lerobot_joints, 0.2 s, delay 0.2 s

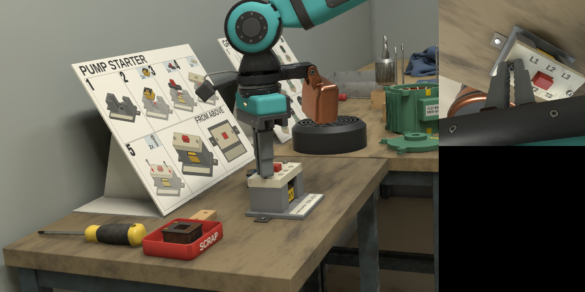R joints -4 7 104 0 68 156, 710 45 840, 0 0 -100, 48 -88 0, 7. Camera 544 1021 1090, 23 -95 -21, -97 -22 -9
{"j1.pos": -4.0, "j2.pos": 7.3, "j3.pos": 104.0, "j4.pos": 0.0, "j5.pos": 68.4, "j6.pos": 155.5, "grip.pos": 7}

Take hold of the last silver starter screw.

{"j1.pos": -4.0, "j2.pos": 7.3, "j3.pos": 103.9, "j4.pos": 0.0, "j5.pos": 68.6, "j6.pos": 145.0, "grip.pos": 16}
